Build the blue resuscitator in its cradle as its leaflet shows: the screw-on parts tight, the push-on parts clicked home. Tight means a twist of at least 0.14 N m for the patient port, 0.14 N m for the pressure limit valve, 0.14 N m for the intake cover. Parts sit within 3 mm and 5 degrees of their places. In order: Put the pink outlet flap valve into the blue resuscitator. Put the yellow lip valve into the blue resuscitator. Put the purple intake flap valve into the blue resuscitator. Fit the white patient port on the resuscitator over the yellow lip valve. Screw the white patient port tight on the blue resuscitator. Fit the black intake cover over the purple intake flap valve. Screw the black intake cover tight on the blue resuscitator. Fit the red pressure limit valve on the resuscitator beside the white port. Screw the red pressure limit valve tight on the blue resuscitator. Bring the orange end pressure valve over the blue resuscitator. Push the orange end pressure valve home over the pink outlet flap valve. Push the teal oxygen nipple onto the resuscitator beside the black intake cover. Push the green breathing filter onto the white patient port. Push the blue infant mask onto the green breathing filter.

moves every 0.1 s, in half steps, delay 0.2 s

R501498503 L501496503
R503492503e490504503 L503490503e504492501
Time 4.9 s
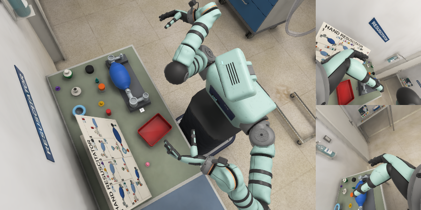C567 R525696431413535465482542589081t513490603i518589604m503590605e537687363 L536688299466500594590470532081t513510603i518411604m503411605e619733240

R504480506e483496511 L506476506499500502500e516470502
R508464507499500502500e476486519 L508460507e523448506
R515448512497500503500e480472527 L508450507e522438510
R525432520495500507500e503448527 L504442506e517434512
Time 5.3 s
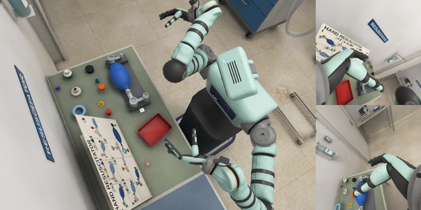C567 R525693432413535465482542589081t513490603i518589604m503590605e535686365 L537685299466500594590471532081t513510603i518411604m503411605e621730240

R529432521495500507500e521438518 L501448503e510442512
R527436518495500507500e522440514 L500454500e510448512
R522444514495500507500e521446512 L498460499e509454512
R522446514496500505500e519446511 L499460502e507456511
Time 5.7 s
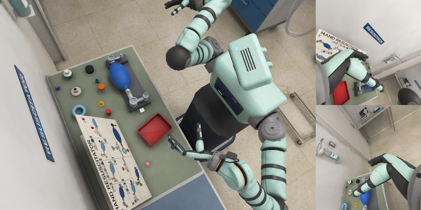C567 R531678435412530464480544587081t513490603i518589604m503590605e536674371 L538673300466500594590471532081t513510603i518411604m503411605e626715242

R522446516496500505500e519446511 L497460501e509454512
R524446517496500505500e519446511 L499460502e507454511
R524446517498500506500e519448511 L499460502e505456510
R519454513498500506500e516454510 L498466499e505460510
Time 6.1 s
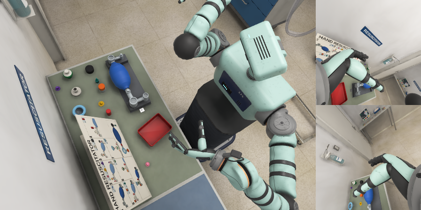C567 R536666438410525464478546586081t513490603i518589604m503590605e542660374 L537664300466500594590471532081t513510603i518411604m503411605e628705245

R512470508e507466505 L496480499e506470508
L496494499501500498500
hold
hold
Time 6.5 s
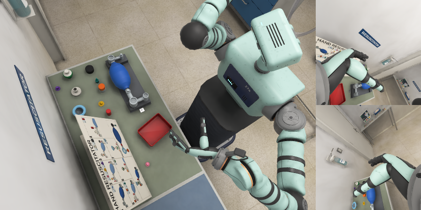C567 R539658440410522463477546586081t513490603i518589604m503590605e545649377 L537659299466500594590471532081t513510603i518411604m503411605e630696247

hold
L503494503
hold
hold
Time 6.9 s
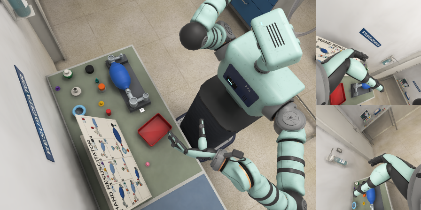C567 R538658440410522463477546586081t513490603i518589604m503590605e545649377 L536660299466500594590470532081t513510603i518411604m503411605e630696247

Li501500500m501500500
Li502500500
Lm502500500
hold
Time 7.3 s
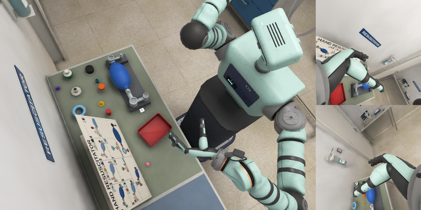C567 R539658440410522463477546586081t513490603i518589604m503590605e545649377 L537659299466500594590470532081t513510603i518411604m504411605e630696247

hold
hold
hold
hold
hold
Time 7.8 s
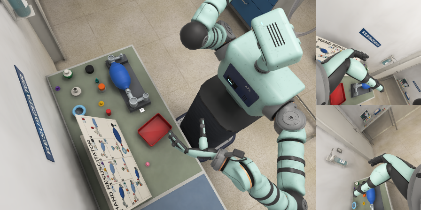C567 R539658440410522463477546586081t513490603i519589604m504590605e545649377 L536659299466500594590470532081t513510603i520411604m505411605e630696247

Ri501500500m501500500
Ri502500500
Rm502500500
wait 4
L501498503497500501500
L505516498477498505500
L512556483434492512500
L524600457381490519500
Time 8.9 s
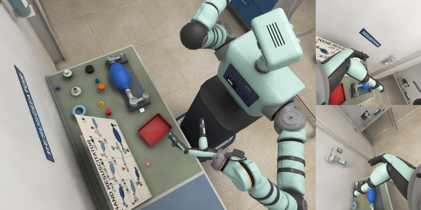C567 R539658440410522463477546586081t513490603i520589604m505590605e545649377 L536660299466502594590472533081t513510603i520411604m505411605e631696247

L538624422339494517500
L549616392323498507500e564490493
L555584382334500496500e558488497
L548546400369500487500e542488500
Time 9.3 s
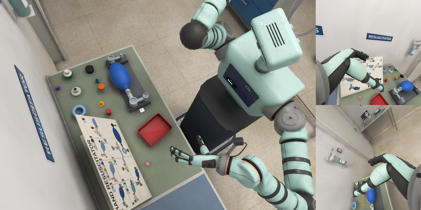C567 R539658440410522463477546586081t513490603i520589604m505590605e545649377 L541682288458565563589515543081t513510603i520411604m505411605e640694245

L532518441422500487500
L514502479469500493500
hold
hold
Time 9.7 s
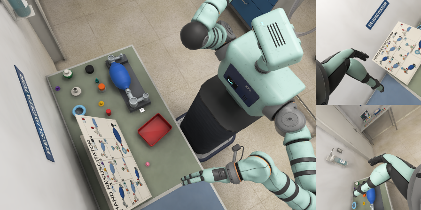C567 R539658440410522463477546586081t513490603i520589604m505590605e545649377 L551695264462591482591540513081t513510603i520411604m506411605e651692245

hold
hold
hold
hold
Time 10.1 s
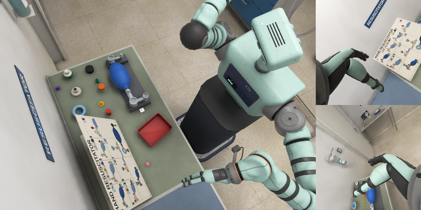C567 R539658440410522463477546586081t513490603i520589604m505590605e545649377 L551696263464591479591539512081t513510603i520411604m506411605e651691245

L502494505
hold
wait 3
R502498507507502498500
R503498510517506493500 L501496504
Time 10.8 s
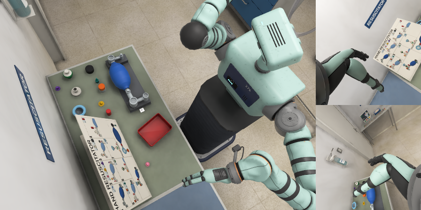C567 R539658440410522463477546586081t513490603i520589604m505590605e545649377 L551695264464591480591539512081t513510603i520411604m506411605e651691245

R504498512527510490500
R505496517539514486500e465542498
R508494520549516481500e458550498
R510488519559520477500e450562503
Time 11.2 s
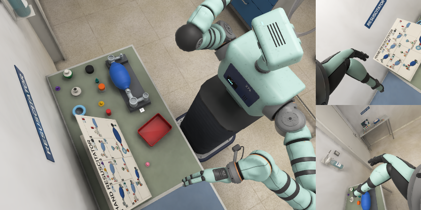C567 R539658442409532473484533593081t513490603i520589604m505590605e541652377 L551695264464591480591539512081t513510603i520411604m506411605e650691245

R515480518570526470500e443576510
R516472514579530464500e440590515
R517462506587534459500e444600520
R516448491595538453500e444614527 L501496503
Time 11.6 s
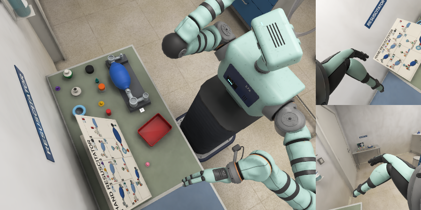C567 R542656447417555511503486599081t513490603i520589604m505590605e531665378 L551695264464591480591539512081t513510603i520411604m506411605e650691245

R513436469603542450500e447622541
R505430438612546447500e457634550
R494432404619550447500e468644561
R476442366624552449500e480648574
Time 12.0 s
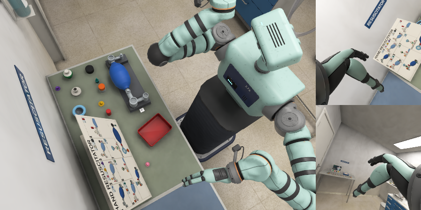C567 R546643444451547573510419558081t513490603i520589604m505590605e519688384 L551695264464591480591539512081t513510603i520411604m506411605e651691245

R457468330629552453500e496648588
R440512298634548459500e512644602
R431566276640542465500e530636613
R432632263647536470500e546626621
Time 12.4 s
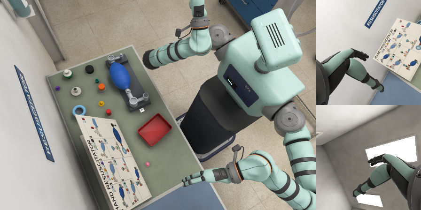C567 R539632404495457590474413457081t513490603i520589604m505590605e516727404 L551695264464591480591539512081t513510603i520411604m506411605e651691245

R452692260651540486500e559608619
R495706284643550521500e556576592
R534678315621560567500e536540547
R555640339596562606500e511512504
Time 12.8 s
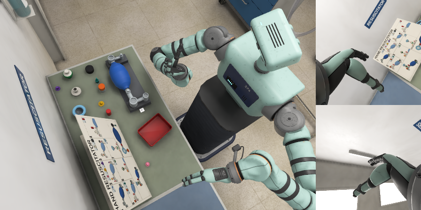C567 R530668350508400502444493417081t513490603i520589604m505590605e528751427 L551695264464591480591539512081t513510603i520411604m506411605e651691245

R556622354577560634500e493494478
R543622367564552648500e484486462
R523628383554542651500e482480455
R499636402551532650500e482476455
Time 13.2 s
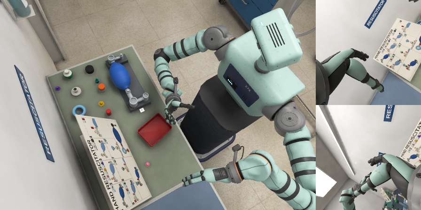C567 R544699315564459436424471442081t513490603i520589604m505590605e529752423 L551695264464591480591539512081t513510603i520411604m506411605e650691245

R476638424547520642500e484474456
R459634443545510631500e486476457
R448620462542502619500e487478459
R440604478541496606500e490480462
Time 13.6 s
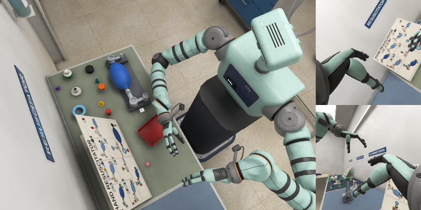C567 R541730298552541425463432436081t513490603i520589604m505590605e527749416 L551695264464591479591539512081t513510603i520411604m506411605e651691245

R441588492539492593500e491482465
R444570501536490577500e493482472
R450556508531488562500e496486475
R461540509526488547500e497488480
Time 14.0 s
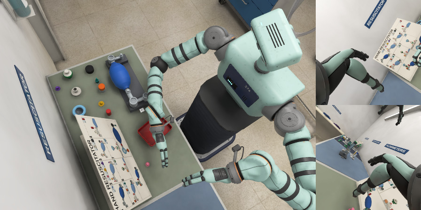C567 R525756294500586449520450416081t513490603i520589604m505590605e525745407 L551695264464591480591539512081t513510603i520411604m506411605e651691245

R471526509519492535500e497492484
R482512508512496521500e499494491
R492502506506498508500e499496496
hold
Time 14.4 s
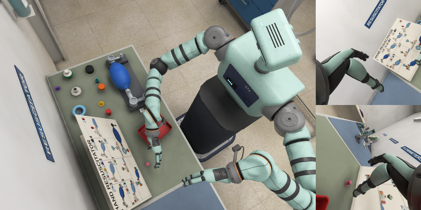C567 R518764296480590460537470412081t513490603i520589604m505590605e524744404 L551695264464591480591539512081t513510603i520411604m506411605e651691245

R501496503500500500500
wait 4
R503494503
hold
hold
